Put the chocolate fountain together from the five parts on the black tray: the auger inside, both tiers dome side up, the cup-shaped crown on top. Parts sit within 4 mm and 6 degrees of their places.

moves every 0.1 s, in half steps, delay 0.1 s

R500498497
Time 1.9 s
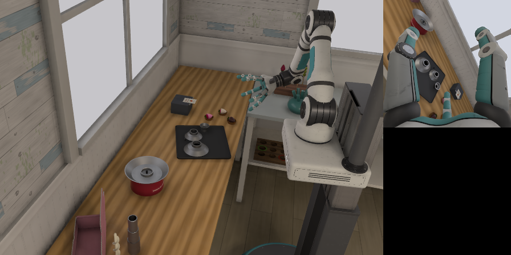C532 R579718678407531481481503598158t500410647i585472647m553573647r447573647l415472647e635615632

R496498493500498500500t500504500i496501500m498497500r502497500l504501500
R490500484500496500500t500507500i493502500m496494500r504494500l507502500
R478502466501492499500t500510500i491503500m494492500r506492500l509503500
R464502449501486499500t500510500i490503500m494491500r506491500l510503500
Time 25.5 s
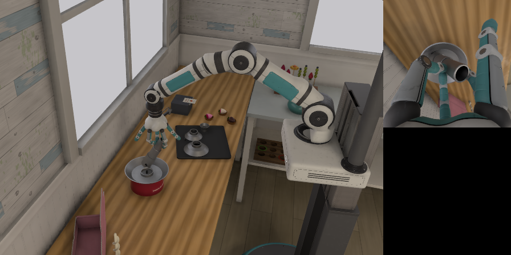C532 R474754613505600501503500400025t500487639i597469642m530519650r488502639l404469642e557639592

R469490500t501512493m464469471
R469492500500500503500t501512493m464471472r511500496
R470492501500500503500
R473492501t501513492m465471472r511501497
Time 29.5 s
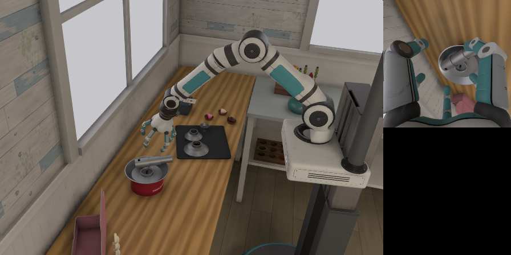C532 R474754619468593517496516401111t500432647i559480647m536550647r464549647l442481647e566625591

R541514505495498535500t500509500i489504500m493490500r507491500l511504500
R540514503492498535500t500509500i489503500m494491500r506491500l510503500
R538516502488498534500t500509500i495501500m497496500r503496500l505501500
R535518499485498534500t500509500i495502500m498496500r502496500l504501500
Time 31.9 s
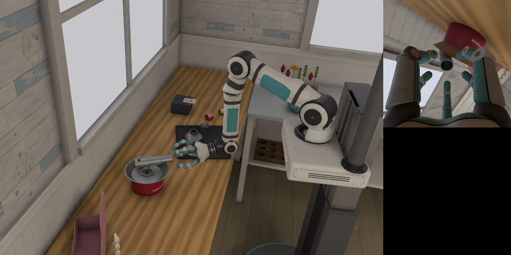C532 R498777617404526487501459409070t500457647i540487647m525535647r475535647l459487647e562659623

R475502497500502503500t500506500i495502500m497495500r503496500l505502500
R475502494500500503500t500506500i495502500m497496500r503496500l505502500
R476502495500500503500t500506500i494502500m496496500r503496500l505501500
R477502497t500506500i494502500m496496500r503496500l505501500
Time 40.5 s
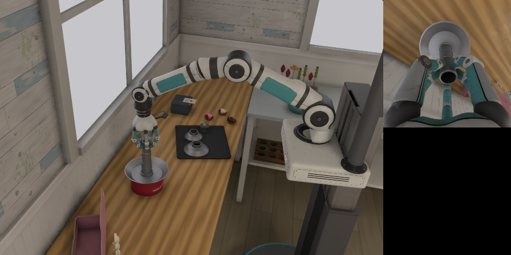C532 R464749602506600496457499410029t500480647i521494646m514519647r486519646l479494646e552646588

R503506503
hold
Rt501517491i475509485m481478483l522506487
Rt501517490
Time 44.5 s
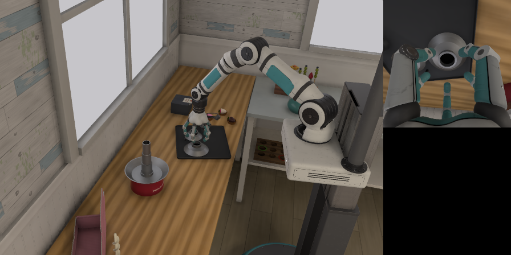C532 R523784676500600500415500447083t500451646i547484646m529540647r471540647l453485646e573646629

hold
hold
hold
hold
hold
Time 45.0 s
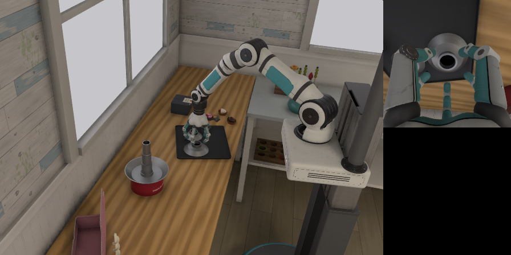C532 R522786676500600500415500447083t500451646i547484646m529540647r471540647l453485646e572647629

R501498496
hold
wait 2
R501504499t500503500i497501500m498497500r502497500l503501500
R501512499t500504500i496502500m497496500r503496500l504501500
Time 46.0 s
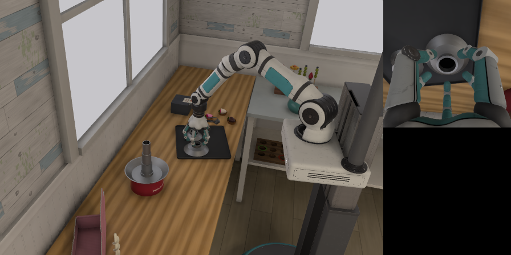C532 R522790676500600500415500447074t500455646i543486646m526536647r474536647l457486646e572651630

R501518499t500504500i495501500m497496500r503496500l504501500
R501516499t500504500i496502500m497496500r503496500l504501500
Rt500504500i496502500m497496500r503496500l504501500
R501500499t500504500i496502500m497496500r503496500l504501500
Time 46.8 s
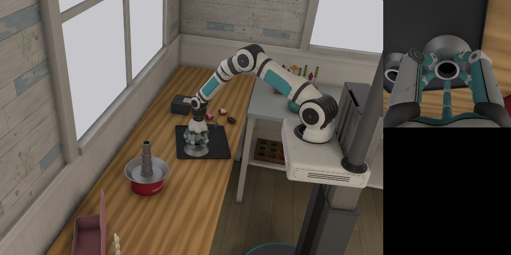C532 R522795676500600500415500447052t500465646i533489646m520527647r480527647l466489646e571654631

Rt500499500i496501500m500499500r500499500l504501500
Rt500503499i496501499m497495498r503496498l504501499
Rt500510496i487504494m490487493r509488493l513504494
Rt500517493i478507489m485480487r515480488l522507489
R501496499t500519492i476508487m483478486r516478487l525508488
R501488499l524508488
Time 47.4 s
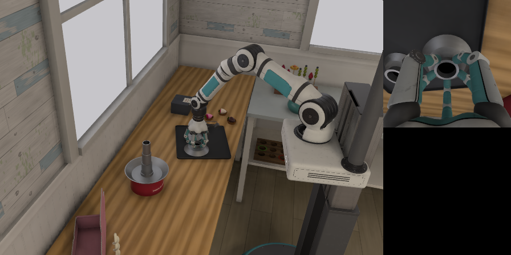C532 R522795676500600500415500447046t500467646i530490646m518524646r482525646l469490646e571654631

R501476499i477508488m484480487
R499456496
R496438493r515479488
R489420480500496500500
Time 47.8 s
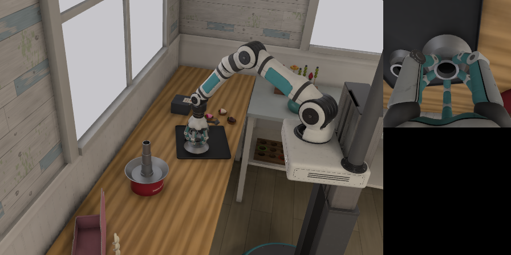C532 R522789675500600500415500447046t500468646i529490646m517524646r482525646l469490646e571650630

R479408467500492500500
R468406456500490500500
R463412447500488500500
R458418443500486500500
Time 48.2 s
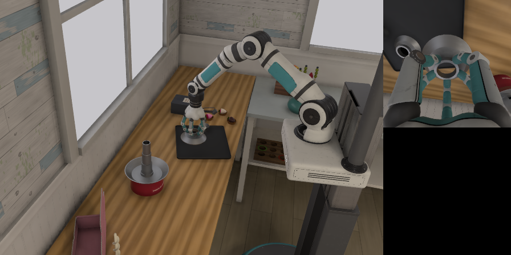C532 R516770668500600500419500442046t500468646i529490646m517524646r482525646l469490646e573637623

R456422440500484500500
R453428434499484499500
R450432431499484499500
R449436430499484501500
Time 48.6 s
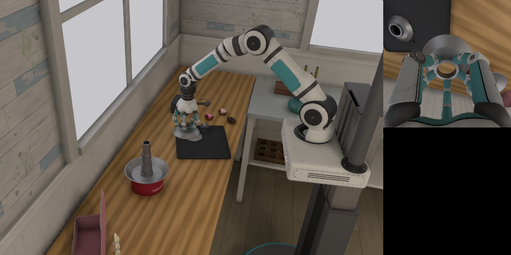C532 R506754654500600500426500433046t500468646i529490646m517524646r482525646l469490646e573628612

R447438429499482501500
R445442426500482500500
R443446424500482500500
R443452424499482499500
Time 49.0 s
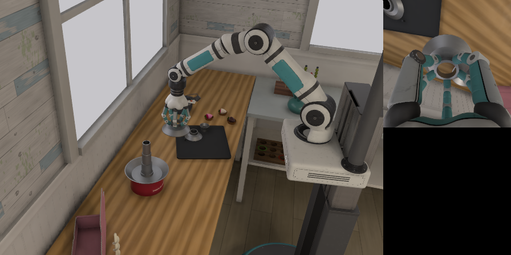C532 R493741638500600501436500423046t500468646i529490646m517524646r482525646l469490646e572624603

R443454424497484500500
R442460423499484501500
R442464420500482500500
R439470417500482500500
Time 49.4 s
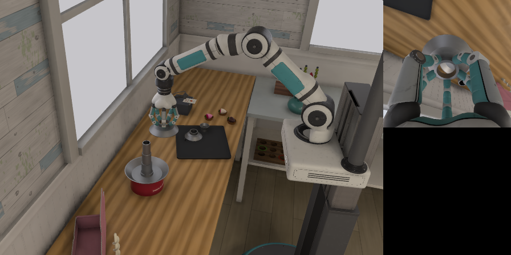C532 R480732621501600500446500416046t500468646i529490646m517524646r482525646l469490646e569624595

R439480420499484501500t500518492i477507489m485479488r514479488l523509488
R447498429499486501500
R457514441499488501500
R474534464500492500500
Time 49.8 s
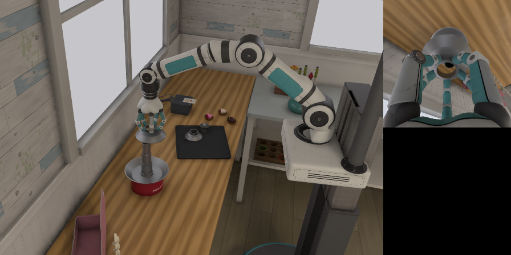C532 R467729604501600500457500410046t500468646i529490646m517524646r482525646l469490646e562630588

R490546484
R499540496
R501524501
R503510503
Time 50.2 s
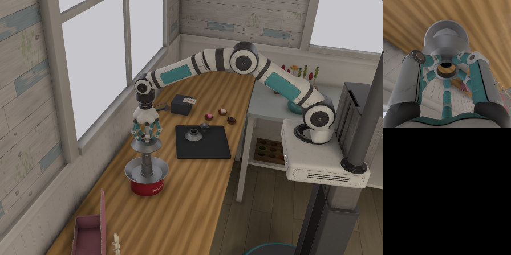C532 R464738601501600500459501409046t500468646i529490646m517524646r482525646l469490646e557636586

R504502501499500501500
hold
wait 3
R503498503
R503498506
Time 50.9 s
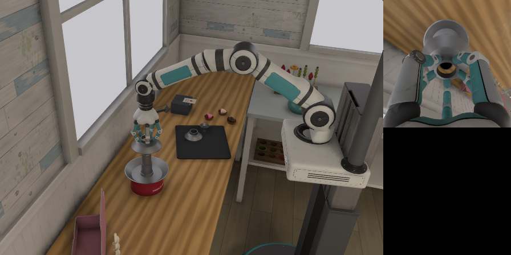C532 R464739601500600500459500409046t500468646i529490646m517524646r482525646l469490646e557637586

hold
hold
hold
R503504500501500501500
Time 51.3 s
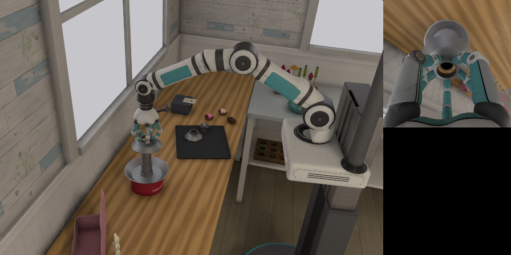C532 R464739601500600500459500409046t500468646i529490646m517524646r482525646l469490646e557637586

R501512499
R501520499503500500500
R503524500
R503532500
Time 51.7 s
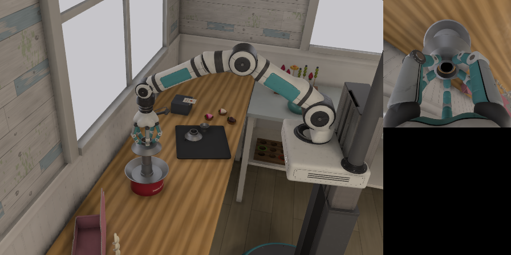C532 R464743601500600501459501409046t500468646i529490646m517524646r482525646l469490646e556638586

R501538501
R501540501
R501536501
R504528501
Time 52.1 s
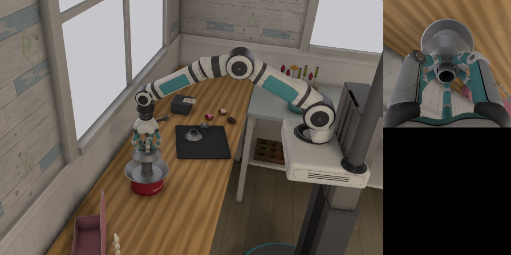C532 R464752601500600501459501409046t500468646i529490646m517524646r482525646l469490646e554642586

R504520501
R501518501
R501524501
R503532500
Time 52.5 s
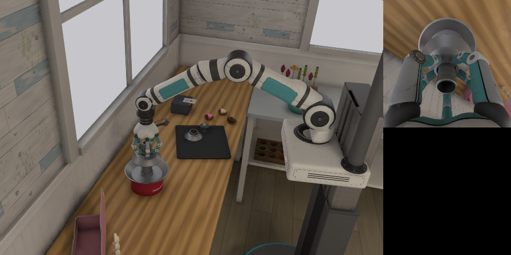C532 R464757601500600501459501409046t500468646i529490646m517524646r482525646l469490646e553645586

R503536500
R503536500
R503532503
R503522503
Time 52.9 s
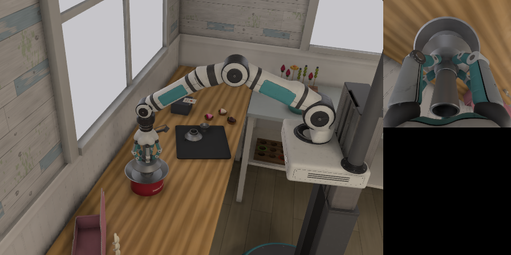C532 R464766601500600501459501409046t500468646i529490646m517524646r482525646l469490646e551649587

R501512501
R503504500
R503500500
hold
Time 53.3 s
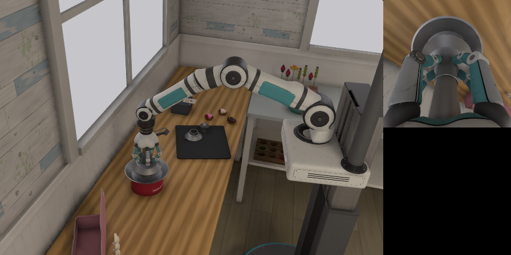C532 R464769601500600501459501409046t500468646i529490646m517524646r482525646l469490646e550652587

hold
R503498500499498501500t500514494i483506493m488485492r510484492l519507492
Rt500505498i494502498m496495498r504494498l507502498
R503498503500498500500t500499500i500499500m501500500r500500501l499500500
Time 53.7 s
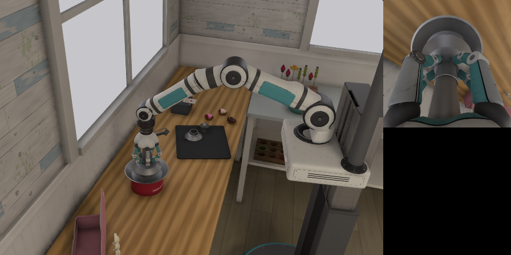C532 R464769601500600501460501409046t500467646i530490646m518524647r482525646l469490646e550652587

Rr500501500
Rt500499500i501500500m500500499
R503496500m500501500r500500499l500500499
R503486500500502500500t500497499i503500499m501502499r498502499l498499499
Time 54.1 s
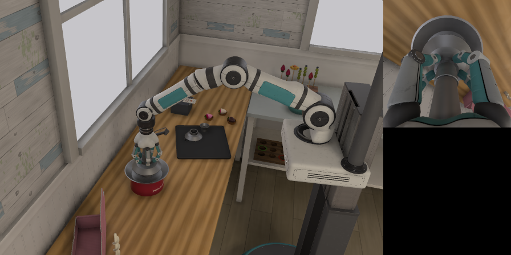C532 R464769601500600501460501408050t500465646i531489646m519525647r481527647l467489646e550652587

R503472500t500493500i507498500m505507500r494507500l493498500
R501450501t500489500i511496500m508511500r492510500l489496501
R501428501t500490501i511496501m507511500r493510500
R504410501t500495500m505507500r496506500
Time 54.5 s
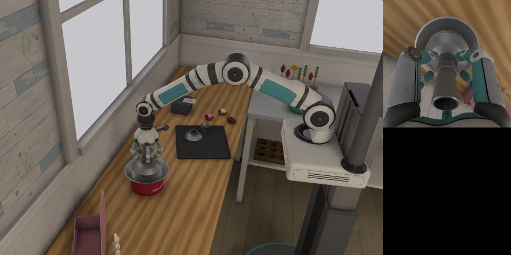C532 R464761601500600501459501409067t500457646i539487646m524533647r476533647l460487646e551648587

R504402501t500498500
R504412507500502500500i501500500l499500500
R510432516500504500500
R521456538499506499500
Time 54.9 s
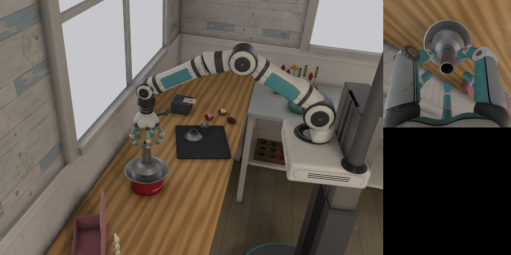C532 R465742602499600501459501409077t500454646i544486647m527537647r473537646l456486647e556638586

R533474563499510499500
R544490583500516500500
R548500593500518500500
R551508596500518500500
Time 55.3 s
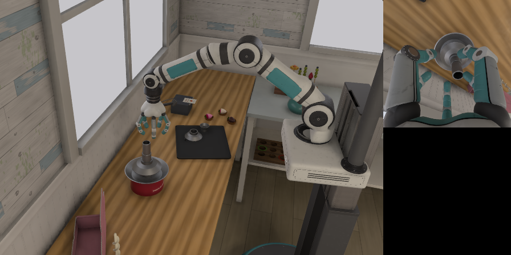C532 R472737616500600501450501413077t500454646i544486647m527538647r473537646l456486647e561632591

R550512594500518500500
R550516594500518500500
R550520594500518500500
R548522593500518500500
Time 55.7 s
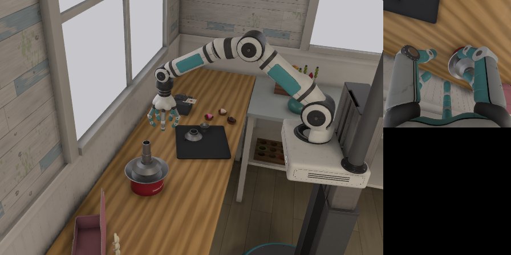C532 R483741637500600500439500421077t500454646i544486647m527538647r473537646l456486647e566630600

R547524591500518500500
R548526590501518499500
R548528590501518499500
R548530590500518500500
